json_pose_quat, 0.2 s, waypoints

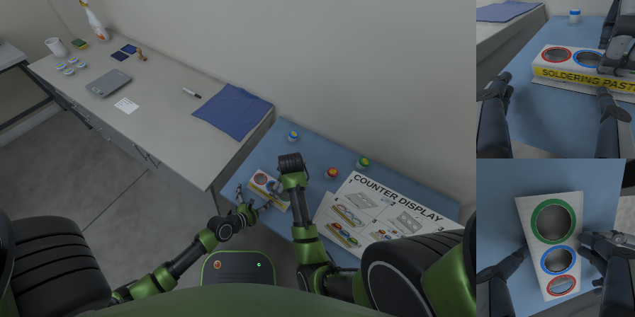R 418 -177 35, -22 17 -96, -76 58 28, 69, tips 0 -45 143, 12 41 144, -12 41 144. L 394 -69 24, 84 -30 -45, -39 -91 -13, 126, tips 0 75 146, 12 -74 147, -12 -74 147. Base. Camera 99 1 830, 51 0 -86, 0 -100 0
{"right": {"position": [0.418, -0.177, 0.035], "rotation": [0.061, 0.440, -0.887, -0.125], "gripper": 0.069, "thumb": [0.000, -0.045, 0.143], "index": [0.012, 0.041, 0.144], "middle": [-0.012, 0.041, 0.144]}, "left": {"position": [0.394, -0.069, 0.024], "rotation": [0.053, 0.826, -0.205, 0.523], "gripper": 0.126, "thumb": [0.000, 0.075, 0.146], "index": [0.012, -0.074, 0.147], "middle": [-0.012, -0.074, 0.147]}, "base": [0.000, 0.000, 0.000]}

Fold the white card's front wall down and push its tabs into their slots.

{"right": {"position": [0.410, -0.171, 0.033], "rotation": [0.069, 0.435, -0.887, -0.139], "gripper": 0.053, "thumb": [0.000, -0.018, 0.141], "index": [0.012, 0.037, 0.146], "middle": [-0.012, 0.026, 0.144]}, "left": {"position": [0.395, -0.067, 0.012], "rotation": [0.030, 0.826, -0.218, 0.519], "thumb": [0.000, 0.083, 0.142]}}
